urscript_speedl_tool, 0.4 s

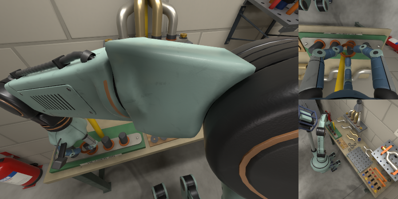R -230 387 161, -1 100 2, -98 -1 22, 32, tips 0 -23 146, 20 12 145, -22 12 145. Base. Head -14 45. Camera 1281, 0 70 71, 100 0 0

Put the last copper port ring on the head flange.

speedl(in_tool([0.026, 0.187, 0.034, 0.02, 0.01, 0.11]), a=5)
rq_move(225)
set_thumb([0.000, 0.000, 0.000])
set_index([0.000, 0.000, 0.000])
set_middle([0.000, 0.000, 0.000])
set_base([0.000, 0.000, 0.000])
set_head([0.00, 0.00])
